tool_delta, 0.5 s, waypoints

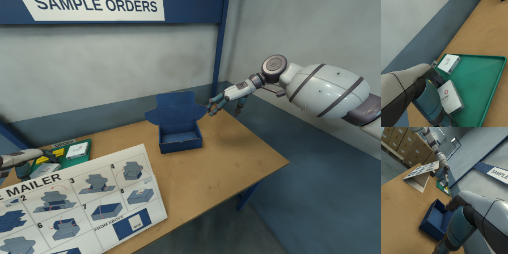R 160 339 510, -25 96 16, -95 -21 -21, 119, tips 21 -14 152, 30 124 155, 6 131 154. L -694 543 325, -14 99 0, -2 0 -100, 102, tips 21 3 153, 30 -118 155, 6 -119 154. Base. Head 3 40. Camera 571, 0 64 77, 100 0 0

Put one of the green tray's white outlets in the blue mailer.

R499501501500500500500i500505498m500500500 L501500502500500500491t500493500i500505500m500507500 B500500500
